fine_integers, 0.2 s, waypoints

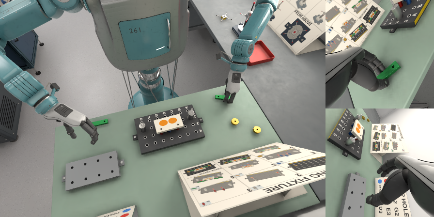R 472 -302 163, 38 -6 -92, 47 87 14, 66, tips 15 6 124, 24 87 126, 7 87 125. L 374 301 15, 0 0 -100, -92 39 0, 22, tips 15 -27 124, 23 -65 125, 6 -64 125. Base. Camera 759 -77 719, -50 9 -86, 25 97 -4
47226,-30215,16287,7101,26554,552,6610,1483,633,12437,2390,8744,12564,653,8741,12522,37448,30062,1473,17334,-26193,-36,2243,1490,-2724,12443,2341,-6539,12511,608,-6397,12540,0,0,0

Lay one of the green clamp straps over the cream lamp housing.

47252,-30210,16281,7102,26556,548,6668,1496,599,12437,2388,8741,12563,650,8736,12522,37487,30081,1387,17346,-26196,-15,366,1488,-3139,12438,2342,-6134,12512,608,-5892,12541,6,3,0
